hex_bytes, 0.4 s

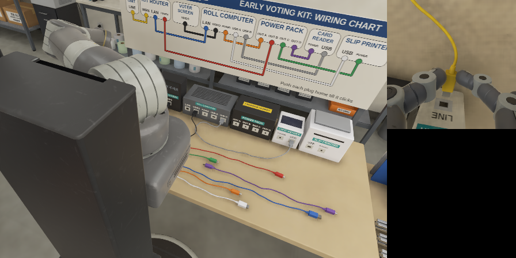R -357 722 1080, 5 100 7, -97 4 22, 11, tips 0 -19 175, 30 95 176, 0 16 177, -30 95 177. Base. Camera 775, 4 66 75, 100 -6 0

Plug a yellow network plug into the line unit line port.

7E57F980A800800800FFF800800800800800800800800800800800800800800800
